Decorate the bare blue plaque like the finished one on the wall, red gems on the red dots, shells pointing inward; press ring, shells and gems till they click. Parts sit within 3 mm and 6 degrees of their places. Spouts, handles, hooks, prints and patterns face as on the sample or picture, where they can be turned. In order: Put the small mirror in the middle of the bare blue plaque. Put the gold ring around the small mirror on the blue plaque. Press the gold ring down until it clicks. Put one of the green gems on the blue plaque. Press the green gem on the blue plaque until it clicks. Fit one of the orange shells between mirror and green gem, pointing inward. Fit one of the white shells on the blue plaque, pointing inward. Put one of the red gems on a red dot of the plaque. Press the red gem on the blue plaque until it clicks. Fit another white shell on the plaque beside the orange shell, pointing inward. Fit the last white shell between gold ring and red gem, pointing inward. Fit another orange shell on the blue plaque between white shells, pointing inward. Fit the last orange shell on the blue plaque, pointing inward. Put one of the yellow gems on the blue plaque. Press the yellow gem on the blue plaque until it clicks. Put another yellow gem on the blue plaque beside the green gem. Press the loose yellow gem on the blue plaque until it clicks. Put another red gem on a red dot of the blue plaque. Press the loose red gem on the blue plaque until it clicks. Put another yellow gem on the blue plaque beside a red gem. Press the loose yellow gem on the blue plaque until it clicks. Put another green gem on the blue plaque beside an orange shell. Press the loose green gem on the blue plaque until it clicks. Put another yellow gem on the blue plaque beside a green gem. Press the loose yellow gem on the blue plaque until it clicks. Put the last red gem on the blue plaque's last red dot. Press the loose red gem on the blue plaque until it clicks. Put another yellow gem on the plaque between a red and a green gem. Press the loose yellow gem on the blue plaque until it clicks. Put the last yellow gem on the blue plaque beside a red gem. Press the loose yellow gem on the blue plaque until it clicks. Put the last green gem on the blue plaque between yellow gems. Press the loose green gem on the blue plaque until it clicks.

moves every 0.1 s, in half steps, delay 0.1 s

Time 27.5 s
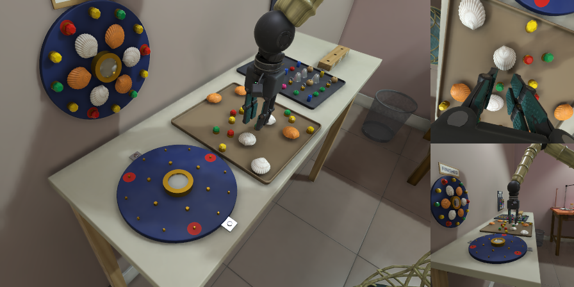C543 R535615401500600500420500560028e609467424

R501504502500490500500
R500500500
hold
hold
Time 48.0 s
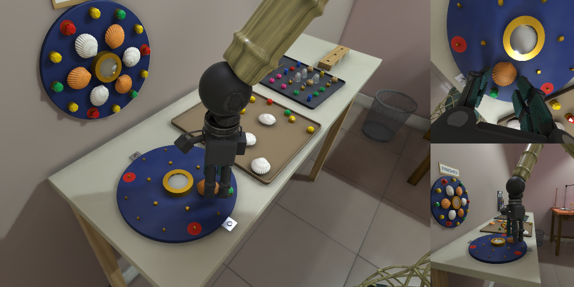C543 R507617348500600500498500600052e581468370

R543472586500506500500e543466561
R547482593500506500500e541472562
R549490592500506500500
R547494593500506500500
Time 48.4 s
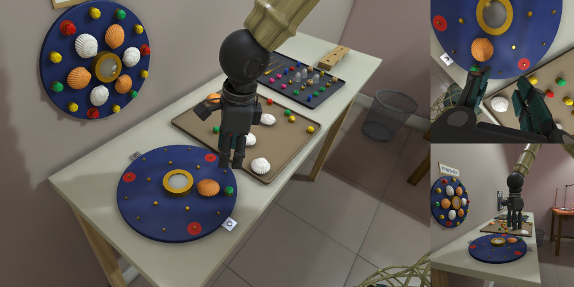C543 R516610365500600500501500600052e590460381

R550500593501508497500
R548502594501508497500
R547504593500506500500
R549508592500506500500
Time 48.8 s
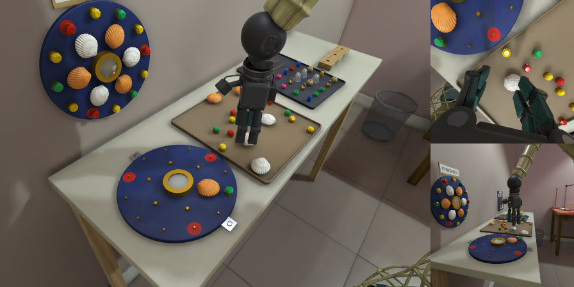C543 R526610385500600499507501600057e598457394

R550512593502506499500e532500555
R545516589502508499500e530504554
R537520575502508499500
R531522556502506499500
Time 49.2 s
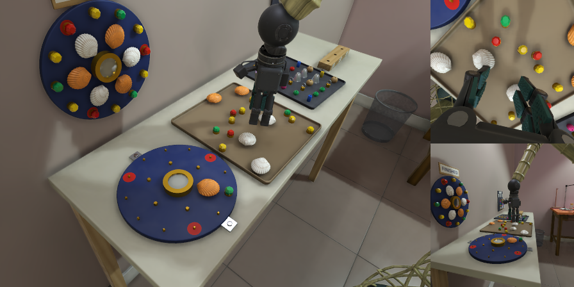C543 R537613405500600499512501599057e605457407

R519522533502506499500
R509518516
R503510505
hold
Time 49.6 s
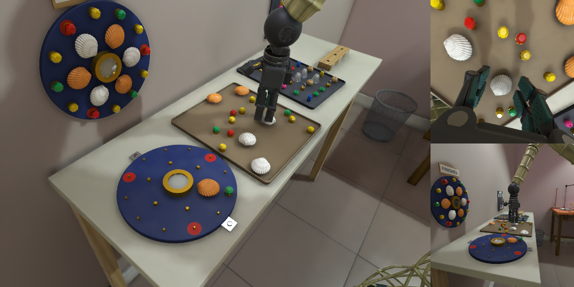C543 R542617414500600500516500599057e606459412

hold
R499516498500502500496
R497534499
R498528501500500500500
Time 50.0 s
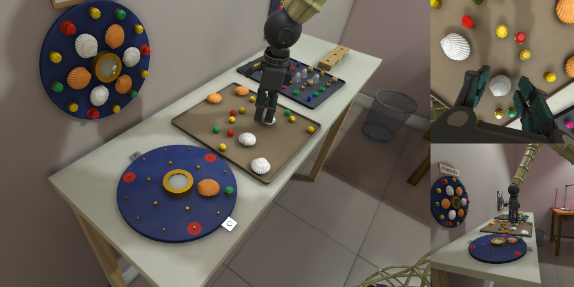C543 R542619414500600500516500599055e605460411

R498512501
hold
R501498497
R499498498500500500460
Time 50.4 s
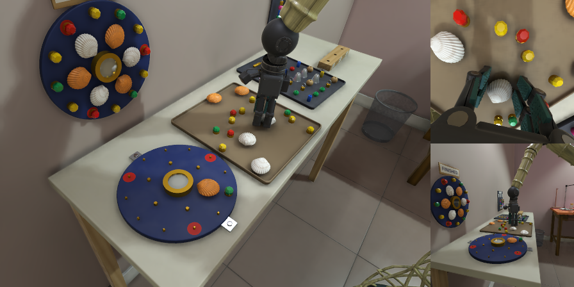C543 R541623414500600500516500599053e603463412

R500500500500500500460
R500500500500500500460
R502500499500500500490
R499496498500500500490
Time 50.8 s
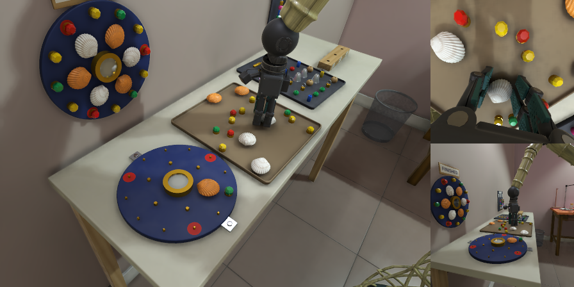C543 R541623414500600500516500599046e603463412

R500474500500500500490
R495452496
R471446475500498500500
R445454454500496500500
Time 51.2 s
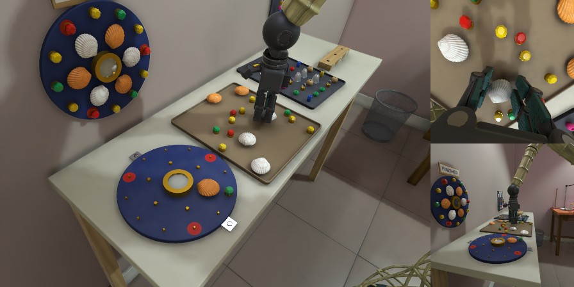C543 R541618414500600500516500599045e606459411

R425468440500492500500e476502468
R418480432500490500500e465514467
R418488432500492500500e458522464
R417492430498492501500
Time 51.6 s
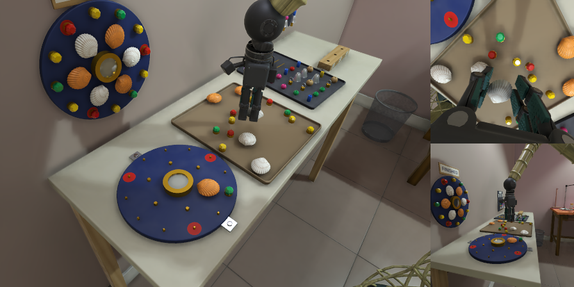C543 R526610402500600500511500599045e601459404

R416496429498490501500
R416496431501490502500
R417498430501492502500
R417498430499492503500
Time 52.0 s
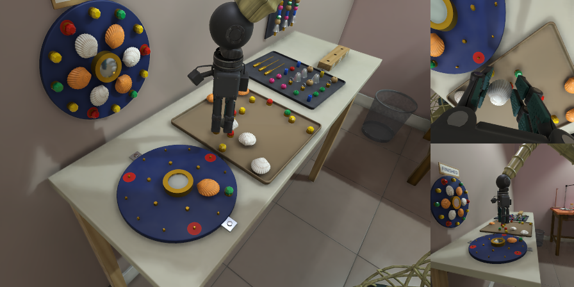C543 R508608387501600500504500600045e591465395

R416502431499492503500
R417504433500492500500
R417506430500490500500
R416508429499490503500e454558462
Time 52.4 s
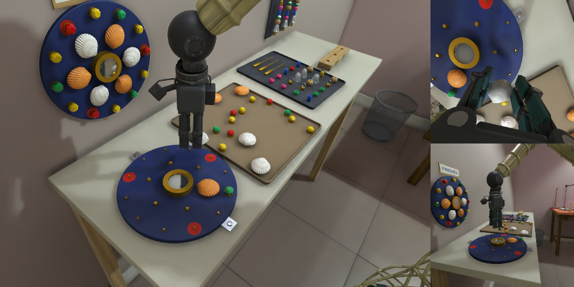C543 R489608372501600500498500600045e580474385

R417512430499492503500
R420518435499492503500
R435524445501492502500
R453528460501494502500
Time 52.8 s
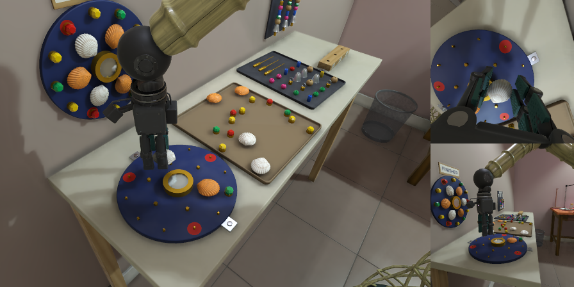C543 R471611357501600500491500600045e570489375

R475528482
R494524497
R501516502
R503510501
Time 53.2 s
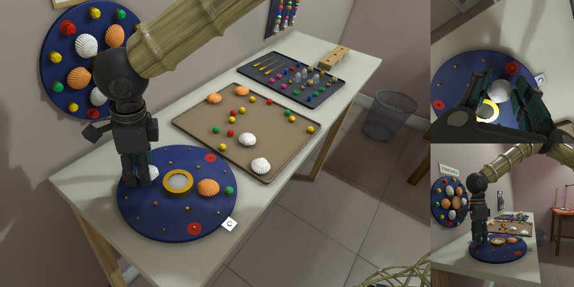C543 R465617352500600500489500599045e565497370

R500506500
R500502500
hold
hold
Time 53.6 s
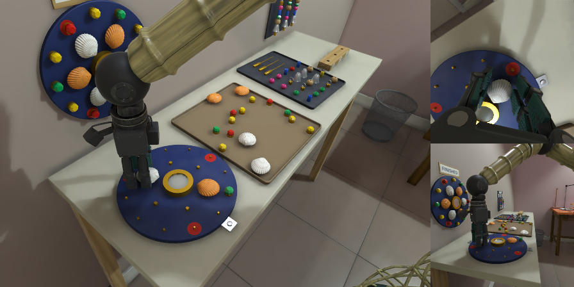C543 R465618352500600500489500599045e565498370

R500502500
R501504502500502500500
R503510501
R502514499
hold
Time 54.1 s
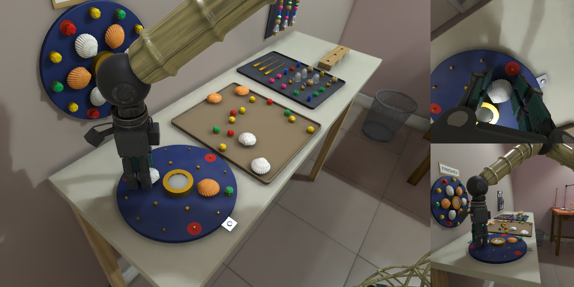C543 R465619352500600500490500599045e565498370

R500504500
hold
hold
R500522500
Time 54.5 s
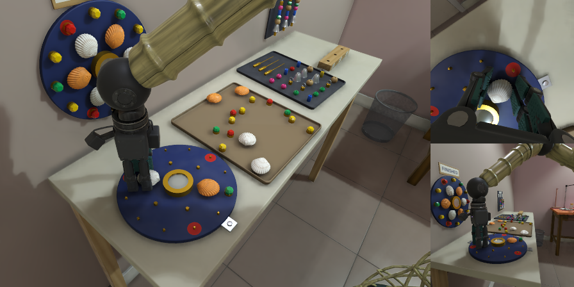C543 R465621352500600500490500599045e564499370

R502540499
R502546499
R503544501
R503520501
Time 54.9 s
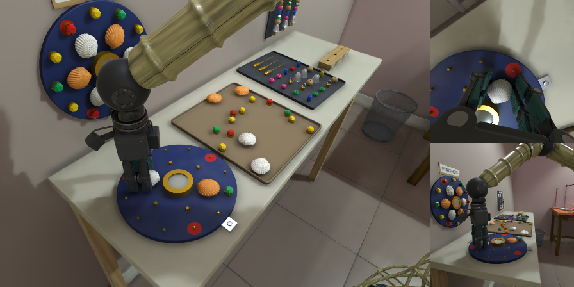C543 R465621352501600500490500600045e564501370

R503496501
R502492499
R502490499
hold
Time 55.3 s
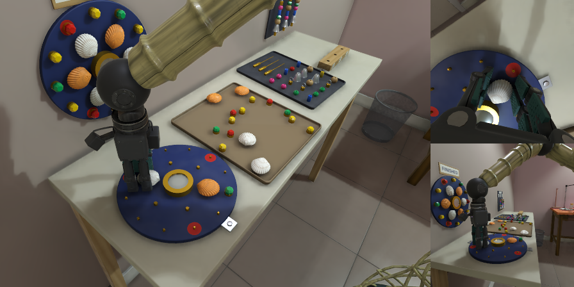C543 R465621352500600500490500599045e564500370

hold
R502490499500500500510
R502490499500500500507
hold
hold
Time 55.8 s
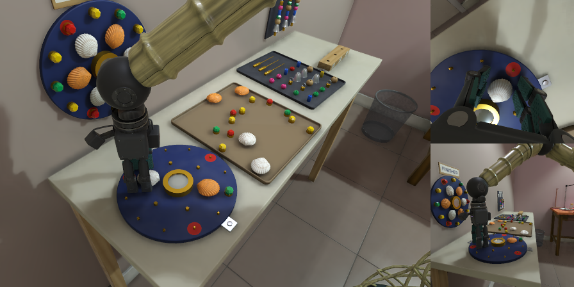C543 R465620352500600500490500599053e565499370

R498494501
R500476500
R514462512500508500500e516466516
R537458536500522500500
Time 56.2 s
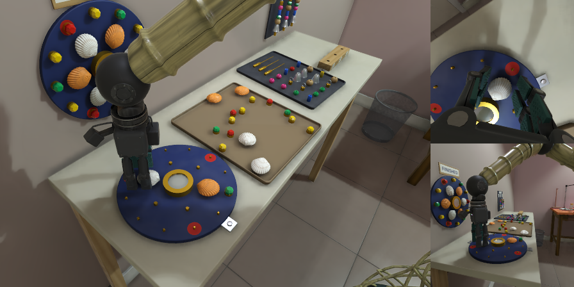C543 R465618352500600500490500599052e565497370

R557462557500536500474
R569474566500550500500
R572486567499556498500
R573492569499558498500
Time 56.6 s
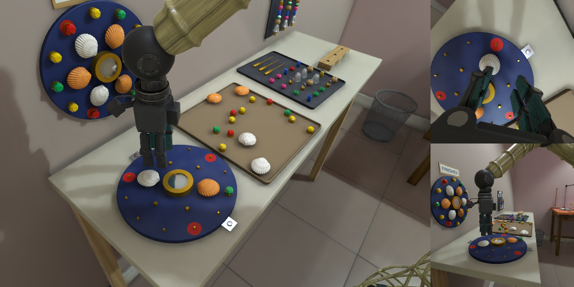C543 R476610363499600500516500599036e573483375

R572496571500558500500
R574498570500558500500
R573502569499558498500
R573506569501558497500e527466514
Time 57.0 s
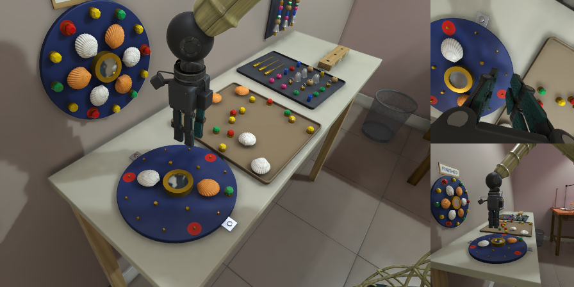C543 R492609378499600500556501583026e581471378

R572508571501558497500e526470513
R574512570500558500500e522474510
R566516561500558500500e515482505
R552520549502558499500
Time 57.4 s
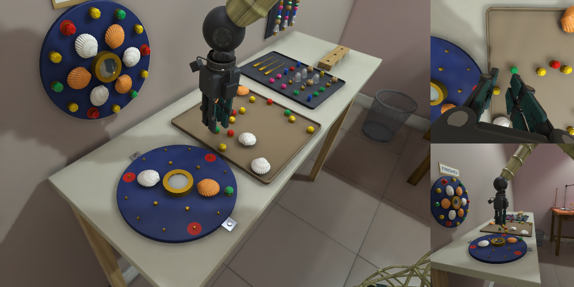C543 R508612393499600499587501550026e586464382

R534522534501552497500
R520520518501542497500
R510514508500528500500
hold
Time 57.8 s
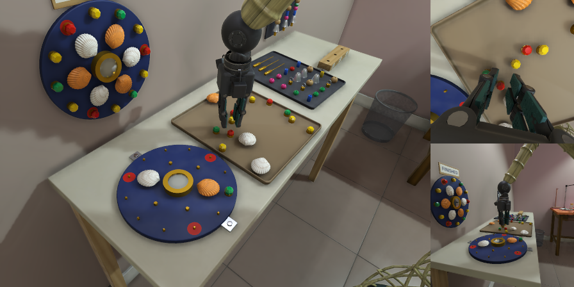C543 R517616401500600500599500513026e586463380

R500500500
R499500498502500499500
R499500498
hold
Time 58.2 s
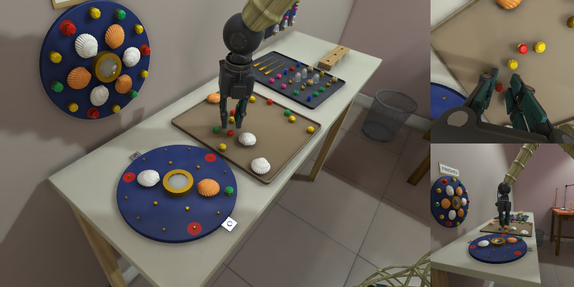C543 R517617401500600500600500508026e586464379

hold
R502516499
R502532499
R502528499
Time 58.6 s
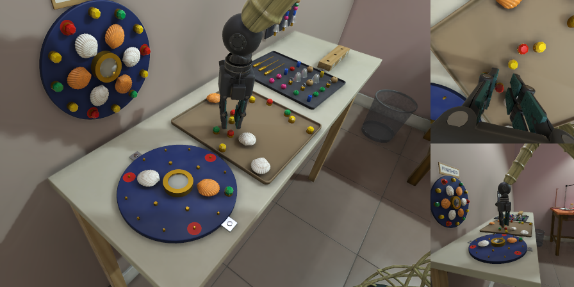C543 R517618401500600500600500508026e585465379

R500512500
hold
hold
R499500498500500500474
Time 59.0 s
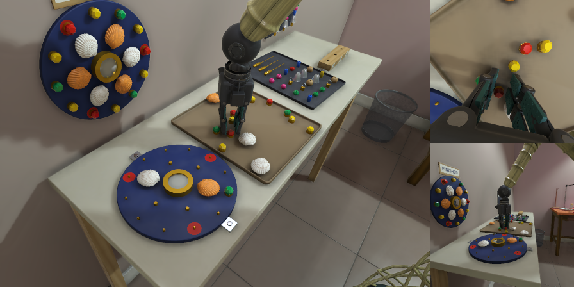C543 R517622401500600500600500508026e583467379

hold
R500500500
hold
R500486500
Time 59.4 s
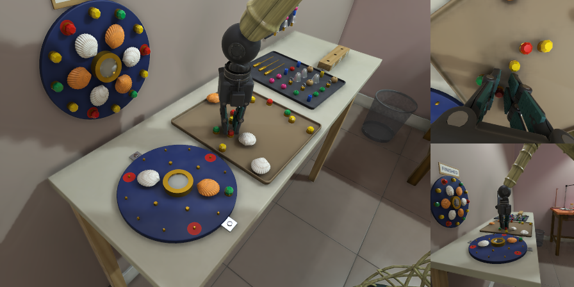C543 R517622401500600500600500508018e583467379

R500462500
R490448483500498500500
R473452451500492500500
R454470425500486500500
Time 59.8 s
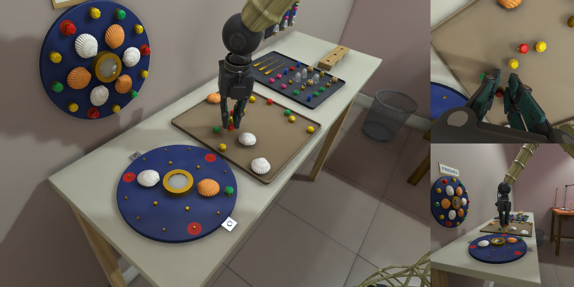C543 R516615400500600500600500508018e586463377

R446488411500482500500e485510458
R450504418500482500500
R463516436498484501500
R476524459498490501500
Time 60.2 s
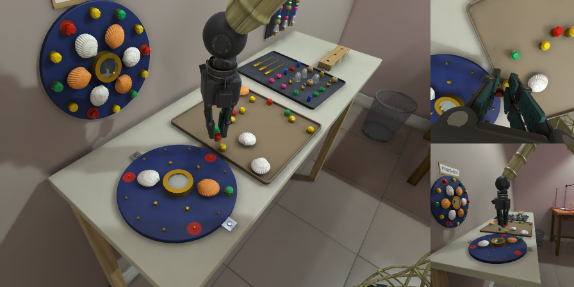C543 R506612383500600501598500520018e583464367

R490524483
R497520495
R500514500
R501508502
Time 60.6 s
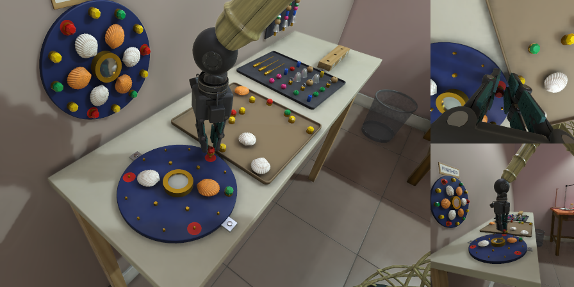C543 R502617377500600500597500525018e580468365

hold
hold
hold
R502502499
R502506499
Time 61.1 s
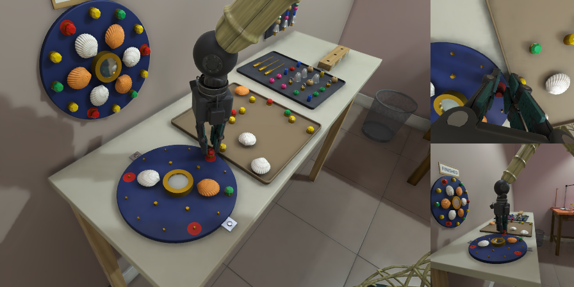C543 R502618377500600500597500525018e579469366

R502512499
R500514500
R500510500
hold
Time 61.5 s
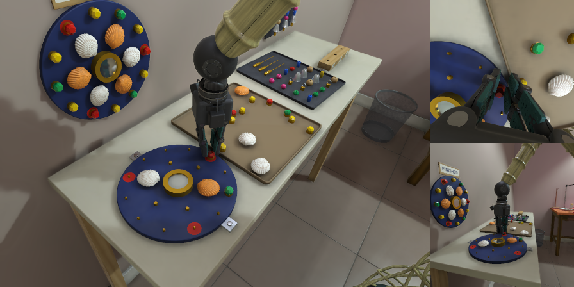C543 R503620377500600500597500525018e578470366

hold
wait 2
R500502500500498500510
R500502500500498500505
R500500500500500500500
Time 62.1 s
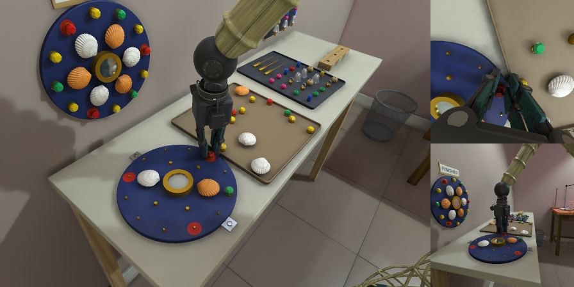C543 R503621377500600500597500525026e578471366

hold
hold
R500488500
R500478500
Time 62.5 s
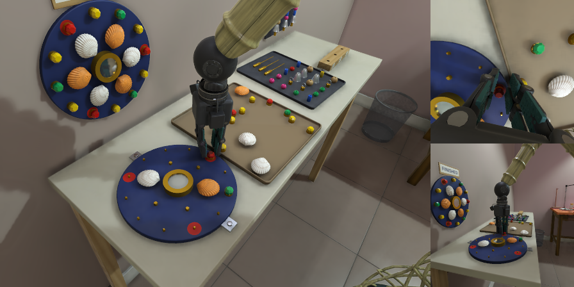C543 R503620377500600500597500525023e578471366

R502480499
hold
hold
R498500501500500500477
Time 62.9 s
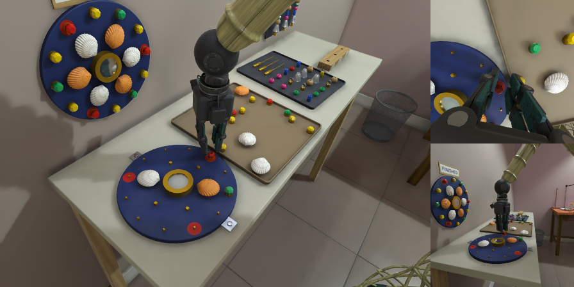C543 R503617377500600500597500525023e580468366

hold
hold
hold
hold
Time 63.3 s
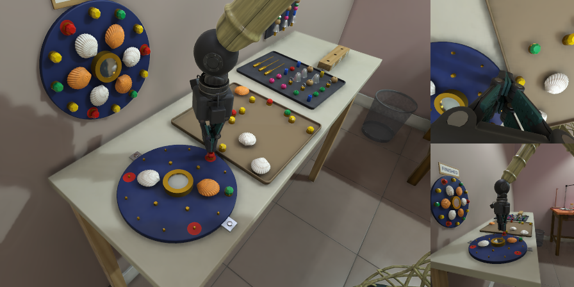C543 R503617377500600500597500525000e579468366

R499506498
R501514497
R502534499
R500550500
R500556500
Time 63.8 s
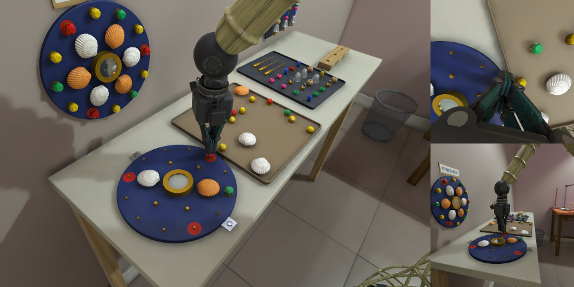C543 R503619377500600500597501525000e579470366

R500554500
R500526500
R502496499
R502490499
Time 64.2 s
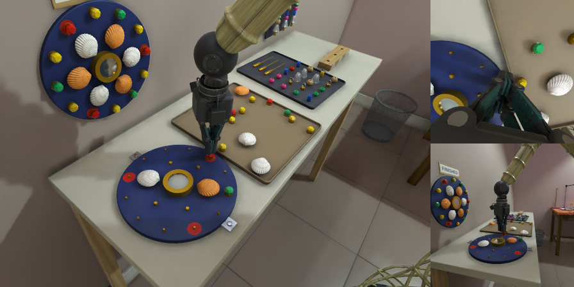C543 R503619377500600497597501525000e579470368

R502492499
hold
hold
hold
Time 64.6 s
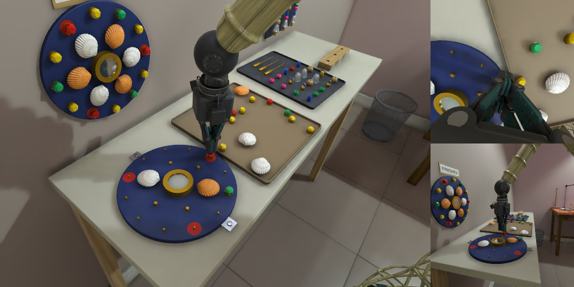C543 R503618377500600500597500525000e579469365

R500498500
R504490500500492500500
R512478497500478500500
R532474488500464500500
